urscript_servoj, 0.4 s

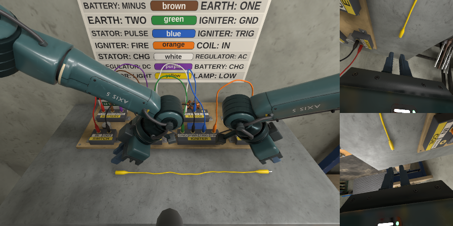R joints 110 36 -125 119 -96 104 -12, 381 -285 93, 1 -67 -74, 100 0 2, 17. L joints 111 8 -124 105 -77 99 0, 378 144 92, -1 68 -73, -100 -5 -4, 17. Torso joints 351. Base. Head 0 40. Camera 115 0 468, 76 0 -65, 0 -100 0
servoj([1.9236, 0.6359, -2.1870, 2.0776, -1.6735, 1.8071, -0.2032]) # right
rq_move(216) # right
servoj([1.9366, 0.1315, -2.1610, 1.8262, -1.3398, 1.7297, 0.0065]) # left
rq_move(216) # left
set_torso([0.351])
set_base([0.000, 0.000, 0.0000])
set_head([-0.0009, 0.7006])

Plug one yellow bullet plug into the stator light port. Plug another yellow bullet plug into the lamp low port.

servoj([1.8626, 0.5865, -2.2184, 2.0471, -1.7114, 1.8018, -0.1842]) # right
servoj([1.8833, 0.1014, -2.1975, 1.8023, -1.3768, 1.7245, -0.0254]) # left
set_base([0.000, 0.000, -0.0004])
